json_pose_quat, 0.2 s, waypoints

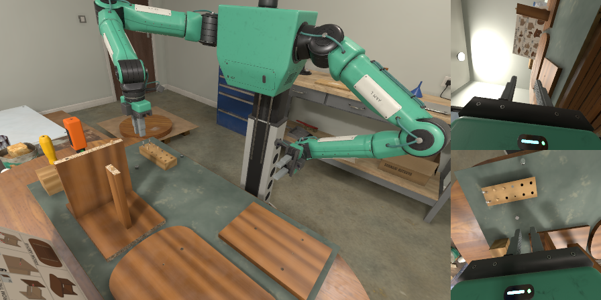R 532 -191 370, -1 0 -100, 8 100 0, 20. L 330 266 304, 100 -9 0, 0 -1 -100, 40. Base. Camera 970 472 772, -71 -47 -53, -59 81 6
{"right": {"position": [0.532, -0.191, 0.370], "rotation": [0.004, -0.040, -0.999, -0.001], "gripper": 0.020}, "left": {"position": [0.330, 0.266, 0.304], "rotation": [0.473, -0.479, 0.521, -0.525], "gripper": 0.040}, "base": [0.000, 0.000, 0.000]}

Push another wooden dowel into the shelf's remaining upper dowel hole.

{"right": {"position": [0.492, -0.208, 0.337], "rotation": [0.006, -0.040, -0.999, -0.001]}, "left": {"position": [0.329, 0.266, 0.304]}}
